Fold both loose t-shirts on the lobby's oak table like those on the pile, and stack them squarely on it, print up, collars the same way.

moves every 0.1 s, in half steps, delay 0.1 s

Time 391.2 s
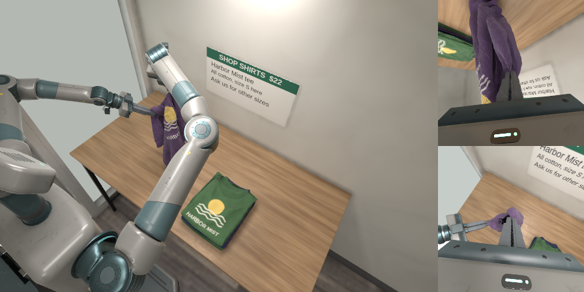C551 R451686479501589546597510479003e490647374 L425731485578559522473500596003e293668447

R511494485497512508500 L494454507505502507500
R516494481495516508500 L493436509505502509500
R518494478495518510500 L490422512506502511500
R521494477494522513500 L490410514509504514500
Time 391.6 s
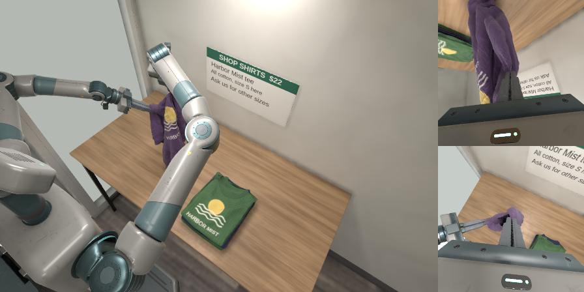C551 R452686478501589545596512475003e491647374 L424726486577560522475498597003e293665447

R521494477493526515500 L489402517510504515500
R521494477494528517500 L489398517512506515500e511450496
R521496477494530519500 L489392517512506515500
R519496478496530518500 L491392516514506514500
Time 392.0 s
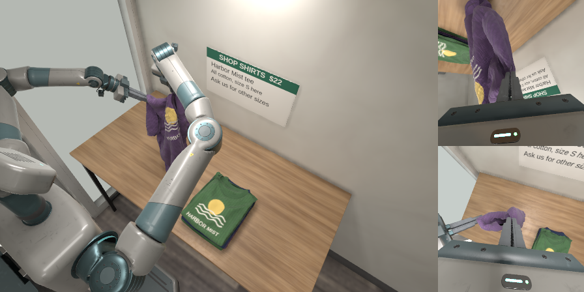C551 R456685474499591541590519461003e493647373 L422710490572565523477491597003e293658446

R518496478496530518500 L492394514515506516500
R514494482496530518500 L496400512515504516500
R511496485496530518500 L499404509514504514500
R509496490498528518500 L505410507516504513500
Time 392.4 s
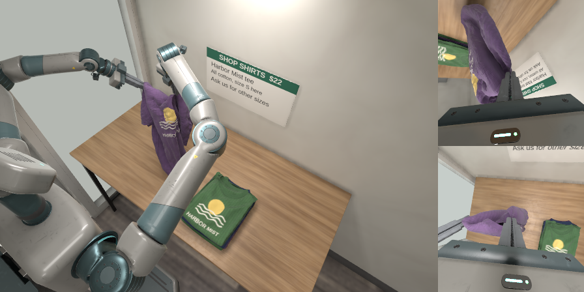C551 R459685472497592540580526446003e497647371 L421694493568569526482482597003e295650445

R507498491500528517500 L506414504516506513500e533450498
R506498493502528516500 L513418501516506513500
R503498492503528518500 L516418498518506514500
R503496492504530518500 L521420494518504514500
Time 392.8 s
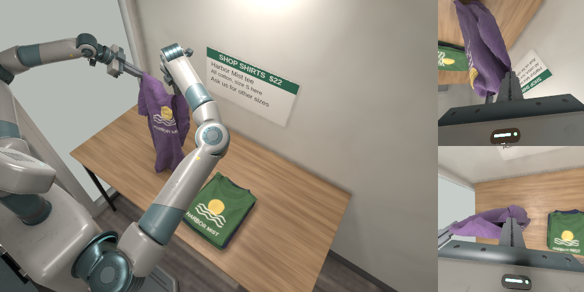C551 R460685471494592539569532435003e499648370 L421682494564572529486474596003e299643444

R503496492504530518500 L523418493520504514500
R503496492504530518500 L525420493520506514500
R502498495504530518500 L527418492520506514500e550444492
R500498496504530516500 L526422490520506514500e551444489
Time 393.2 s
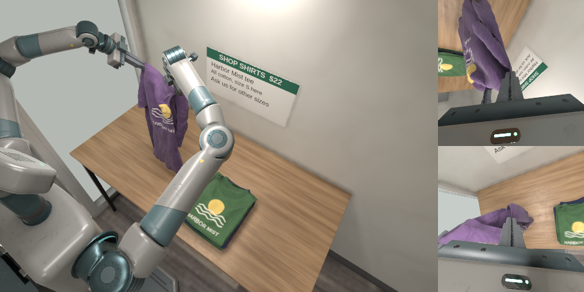C551 R460685471492590542554539426003e502649368 L424670494559573534491464593003e306634444

R500498496504530516500 L525424488520506514500e549446488
R500498494503530514500 L527428486521506511500e546452487
R502498493502530512512 L525430486521508511500
R502498493501528508500 L523434487519508510500
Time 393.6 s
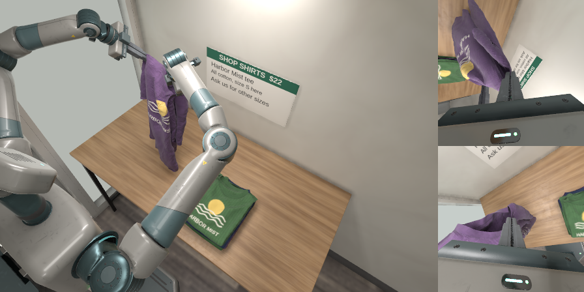C551 R460685471492588546535546418003e504650367 L429656493554574541498452588003e313626441

R500498496500526506525 L520436486518506508500
R499498496500526506500 L518442487515506507500
R500498496498526507500 L516446485513506506500
R506496487498528507500 L514450486513506506500
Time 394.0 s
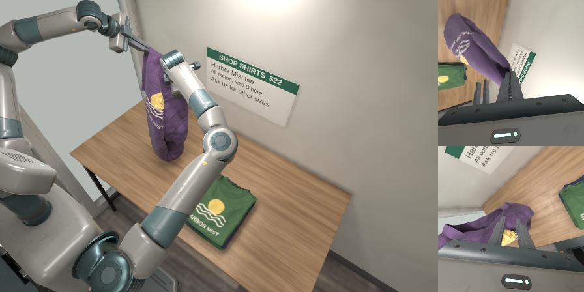C551 R460685470495588547520547414030e504649367 L432647492552572546504444583003e318620439

R511496479499530509505 L514452486512506504500
R518494463500534511500 L513456484510506505500
R526494450501538515500 L513456484510504505500
R530492437502538516500e543506467 L514458486510504503500
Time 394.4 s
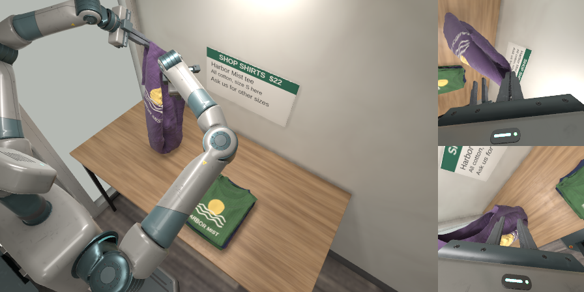C551 R462685468499588547504547412035e505648365 L434639490551571549509439579003e321616437

R532492432502540516505 L514456486510502503500
R527494436502538516500 L516458485509502501500
R519496444503538518500 L514456486511502500500e521476488
R510496453503536518500 L512456487511502500500
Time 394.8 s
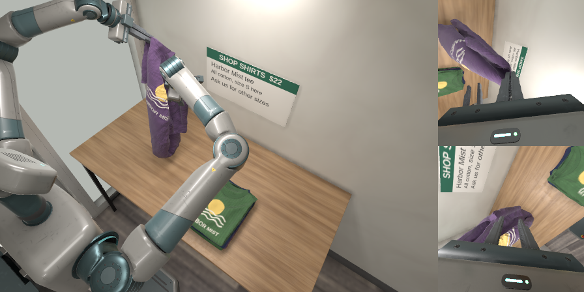C551 R467684459501588548481547414040e512648359 L437633489551569551511435576003e323613436

R502500461503534520500 L512456487511502500500
R497502465503534520500 L511458485509502501500
R495504465504534522500 L512462487509500501500
R494508468503534525500 L512466487507500502500
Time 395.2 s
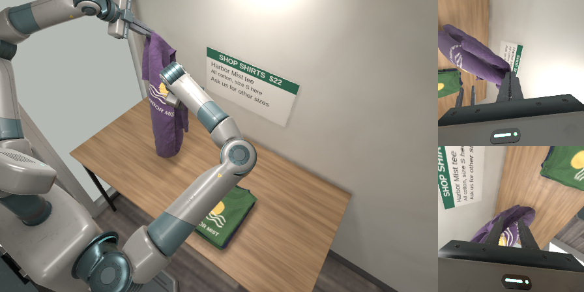C551 R468684453502587550459546421040e517649355 L439627487551566554512432572003e325610433

R494510468504534526500 L512470487507500502500
R494514468504534528500 L509476490
R494514466504534528500 L505482492504500500500
R492516469507532529500
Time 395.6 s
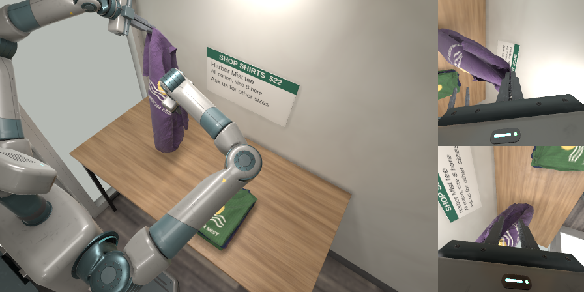C551 R467686448499586551439540432040e520651351 L441622486551565557513429570003e328607432

R492516469508530531503
R491518469509530531500 L500494494
R492520469509528531500
R491520469511526530500
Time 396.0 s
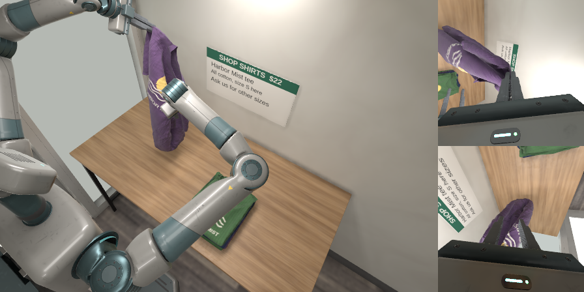C551 R466689444495583555422531445043e525656347 L441621486551564557513429569003e328607431

R491522471514526531500
R491520471515524529500 L500498496
R492522473515522529500
R492520473516520526500
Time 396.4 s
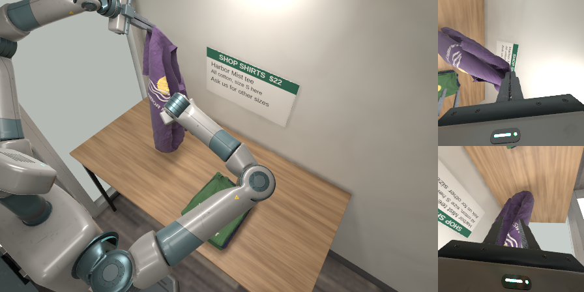C551 R464692440490578562411520460043e530663342 L441621486551564557513429569003e328607431

R491520476517518523500
R491520476517516522500
R490520478516514520500
R492518479517512517500
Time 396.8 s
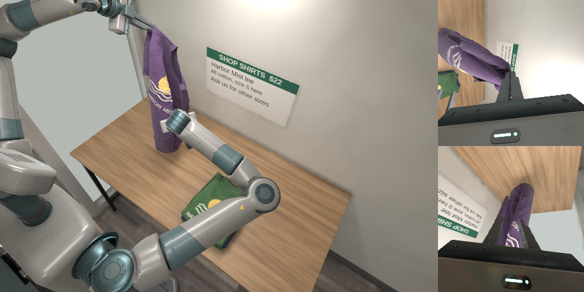C551 R463696436487570570405511471043e535672337 L441621486551564557513429569003e328607431

R491518482516512515500
R494516483516510513500
R494512485513508512500
R493510488512506510500
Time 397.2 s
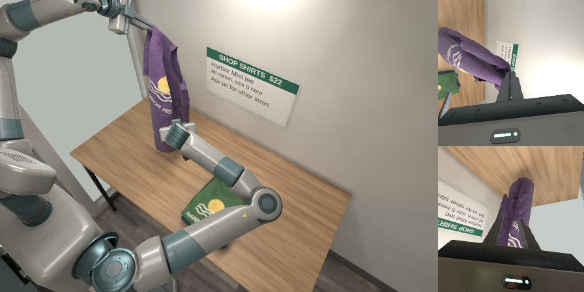C551 R462699434486563576403505478043e537680333 L441621486551564557513429569003e328607431

R494508489509506507503
R496506491508504505500
R497504493
hold
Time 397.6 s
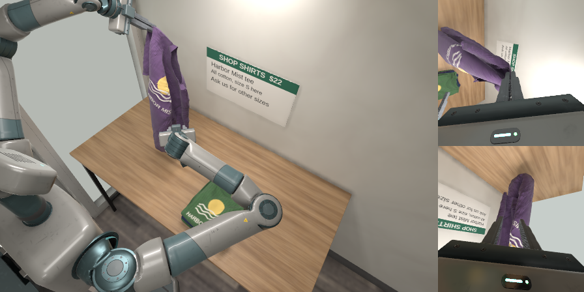C551 R461700432486557581402501482046e538685331 L441621486551564557513429569003e328607431

hold
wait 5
R497498499 L497496497
hold
hold
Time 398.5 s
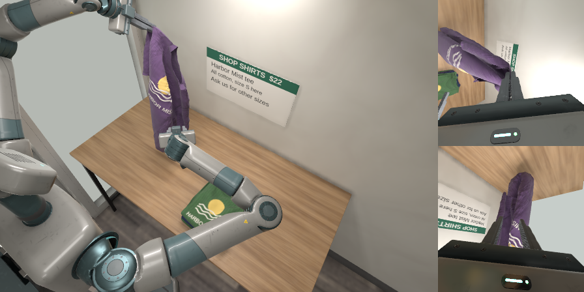C551 R461701432485556582402500482046e538686330 L441621486551564557513429569003e328607431

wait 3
L498498494
hold
hold
R502498499
R506496504500496500500
R516494513500492500500e509496484
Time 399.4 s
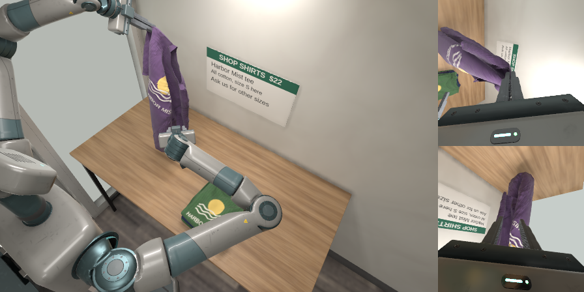C551 R461701432485556582402500482046e538686331 L441621486551564557513429569003e328607431

R524490523500486500500e512492476
R534488532503480501500
R541484540503474501503
R545486545503472501500
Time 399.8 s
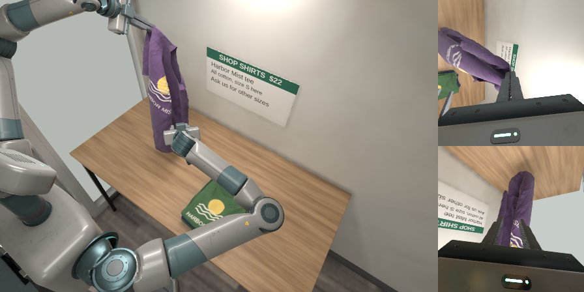C551 R464700436480556580403500476046e539685328 L441621486551564557513429569003e328607431

R546484549503470501500
R545484551503470501500
R544488550503472501500
R537492552504472500500
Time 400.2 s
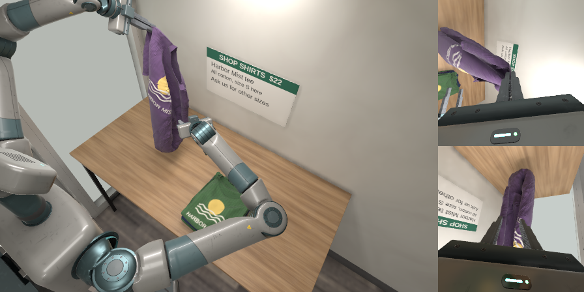C551 R471699442469556577407500462049e540684325 L441621486551564557513429569003e328607432

R527498554504472500503
R515502563504470500500
R503508571503470501500
R496512574503470501500
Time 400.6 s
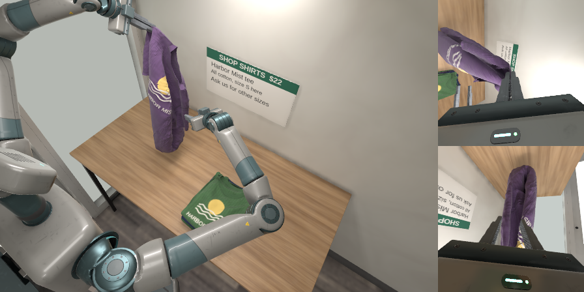C551 R476698451456555572415500448052e538686329 L441621486551564557513429569003e328606432

R490516574503470501503
R486512565503474501500
R487510550502480499500
R490506531502488499500
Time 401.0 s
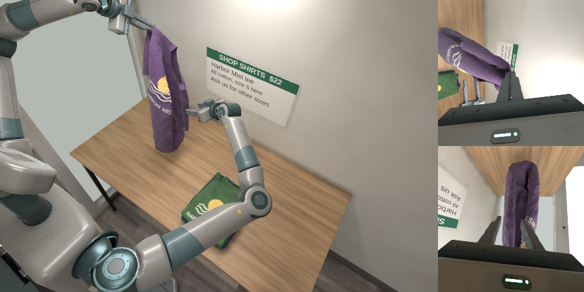C551 R476700465443553562426499433055e531689342 L441621486551564557513429569003e328606432

R494502513
hold
hold
hold
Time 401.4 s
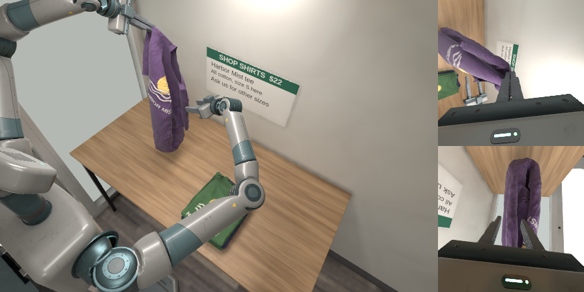C551 R475701469440553560430500429055e527690348 L441621486551564557513429569003e327606431

hold
hold
hold
hold
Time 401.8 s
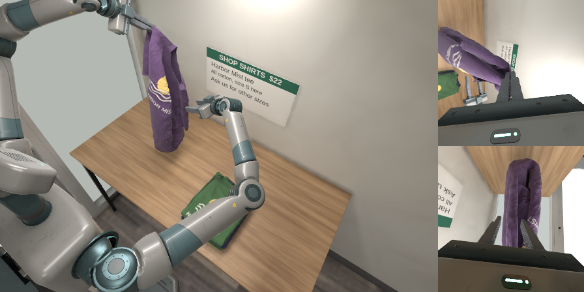C551 R475701469440553560430500429055e527690348 L441621486551564557513429569003e328606432

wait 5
R494504502
R488510507
R477520513
R471526519
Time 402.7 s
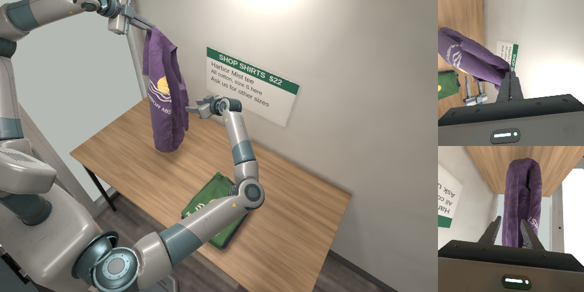C551 R474702470440553560430500429055e527690348 L441621486551564557513429569003e328606432

R466530523
R465528526500500500497
R469526525
R472522521
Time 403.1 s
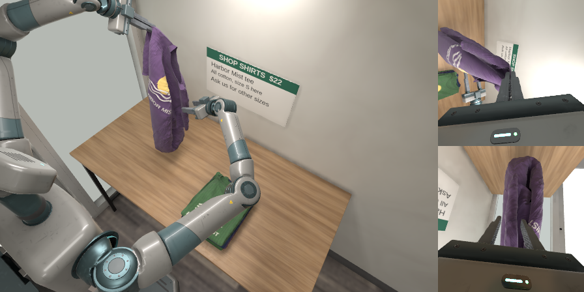C551 R470707474440553560430500429053e524693352 L441621486551564557513429569003e328606432

R477518517
R482514513
L500496496
R494504502500500500497
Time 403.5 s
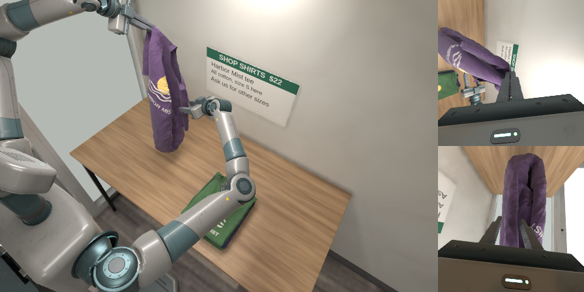C551 R465710477440553560430500429052e520694355 L441621486551564557513429569003e328606432

hold
R499498496502500499486
R499498496
R499498496500500500488
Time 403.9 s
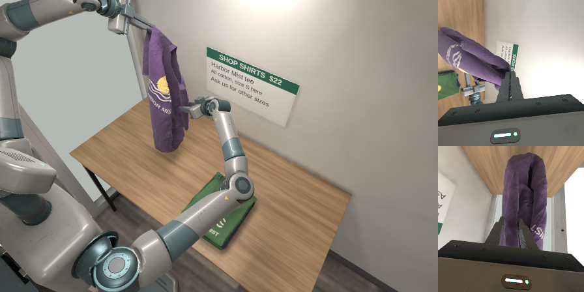C551 R465711478440553559430500429037e520694356 L441621486551564557513429569003e328606432

hold
R499498498
hold
hold
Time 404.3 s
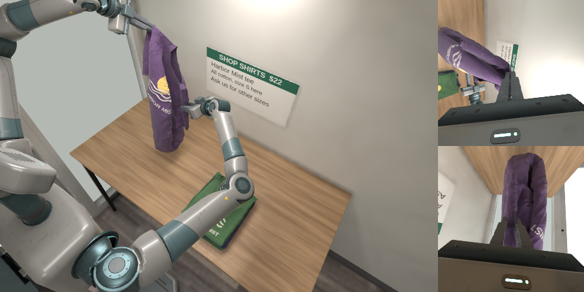C551 R465711478440553559430500429025e520694356 L441621486551564557513429569003e328606432

hold
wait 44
R499498496502500499490
R499498496502500499490
R499498496500500500495
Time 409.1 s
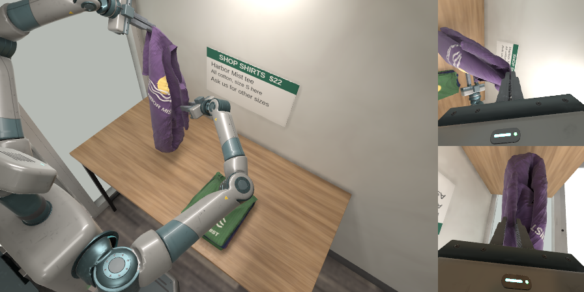C551 R465711479440553559430500429016e519694356 L441621486551564557513429569003e328606432

hold
hold
hold
R500498496502500499494
